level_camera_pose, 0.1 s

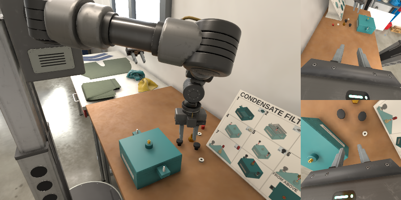R 147 499 600, 0 100 0, 100 0 -3, 40. L -63 354 1127, 33 53 -78, -92 -1 -40, 40. Base. Camera 1454, 0 48 88, 100 0 0
R537625400500600500600500497040 L484589532533553422408499460040 B500500500

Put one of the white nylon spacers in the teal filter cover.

R543632400500600500599500513040
